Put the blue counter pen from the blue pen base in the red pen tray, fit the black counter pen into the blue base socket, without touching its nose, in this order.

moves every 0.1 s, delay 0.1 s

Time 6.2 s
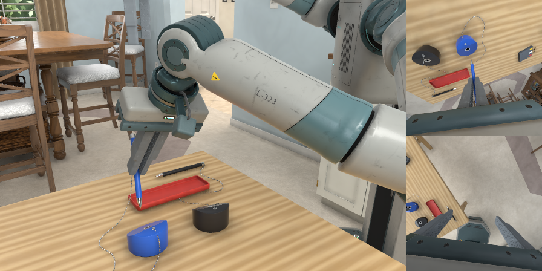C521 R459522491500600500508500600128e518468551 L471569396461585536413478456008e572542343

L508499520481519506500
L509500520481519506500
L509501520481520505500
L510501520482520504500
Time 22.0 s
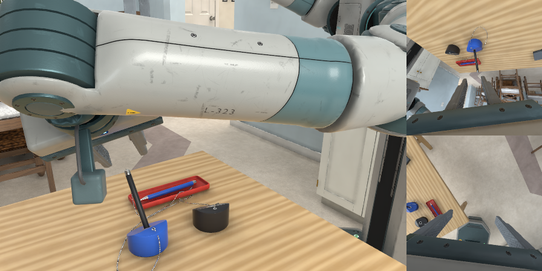C521 R459522491500600500508500600128e519468551 L473550370498562578406526477042e554517347

done
